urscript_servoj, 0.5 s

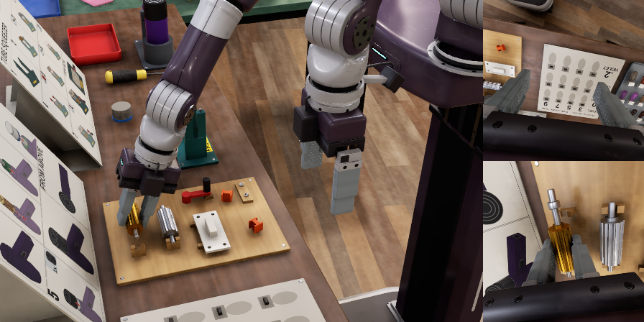R joints -31 82 4 50 -24 28 -38, 597 86 48, 36 0 -93, -93 1 -36, 27. L joints 26 15 22 114 0 30 -26, 357 333 250, 0 -1 -100, 0 100 -1, 94. Torso joints 868. Base. Camera 664 967 767, -23 -79 -57, -96 29 0
servoj([-0.5432, 1.4392, 0.0647, 0.8764, -0.4229, 0.4800, -0.6695]) # right
rq_move(181) # right
servoj([0.4527, 0.2582, 0.3844, 1.9840, 0.0067, 0.5172, -0.4585]) # left
rq_move(0) # left
set_torso([0.868])
set_base([0.000, 0.000, 0.0000])

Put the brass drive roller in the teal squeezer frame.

servoj([-0.4267, 1.0064, 0.2037, 1.3603, -0.3049, 0.3589, -0.8631]) # right
rq_move(254) # right
servoj([0.4531, 0.2582, 0.3848, 1.9843, 0.0070, 0.5162, -0.4592]) # left
set_base([0.000, 0.000, -0.0003])
